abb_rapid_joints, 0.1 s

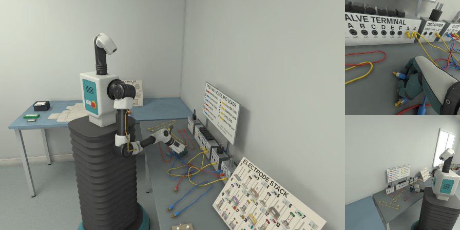R joints -17 8 106 -28 -60 94, 369 -345 -4, 41 12 -91, 28 -96 0, 12, tips 17 28 106, 18 66 108, 6 44 74, -10 40 66, -22 39 60. Torso joints 419. Base. Camera -767 -1162 846, 73 58 -37, 64 -77 4
MoveAbsJ [-17.0,7.9,106.0,-27.6,-60.4,94.4], vmax, fine, tool0;
g_MoveTo 12.1;
Set_thumb [17.2,27.7,106.1];
Set_index [17.6,66.0,107.7];
Set_middle [6.2,43.6,74.3];
Set_ring [-9.9,40.0,65.8];
Set_little [-21.7,38.7,59.6];
Set_torso [418.5];
Set_base [0.0,0.0,0.0];

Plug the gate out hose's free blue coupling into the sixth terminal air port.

MoveAbsJ [-16.9,8.0,105.2,-27.7,-59.8,94.8], vmax, fine, tool0;
g_MoveTo 8.2;
Set_thumb [17.2,32.7,106.1];
Set_index [17.6,61.0,107.7];
Set_middle [6.1,43.1,74.5];
Set_ring [-10.0,40.0,65.7];
Set_little [-21.5,38.7,59.7];
Set_base [0.1,-0.1,0.0];
